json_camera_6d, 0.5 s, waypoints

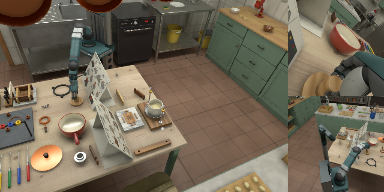R -536 2 1601, -8 73 68, 3 68 -73, 32, tips 15 24 124, 22 70 125, 4 71 125. Base. Camera 1201, 8 -73 -68
{"arm": {"position": [-0.536, 0.002, 1.601], "rotation": [0.996, 0.040, 0.081, 0.033, 0.682, -0.730], "gripper": 0.032, "thumb": [0.015, 0.024, 0.124], "index": [0.022, 0.070, 0.125], "middle": [0.004, 0.071, 0.125]}, "base": [0.000, 0.000, 0.000]}

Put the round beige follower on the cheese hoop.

{"arm": {"position": [-0.532, -0.067, 1.557], "rotation": [0.996, 0.042, 0.078, 0.028, 0.682, -0.731], "gripper": 0.018, "thumb": [0.016, 0.042, 0.119], "index": [0.021, 0.057, 0.122], "middle": [0.005, 0.064, 0.123]}, "base": [0.000, 0.000, 0.000]}
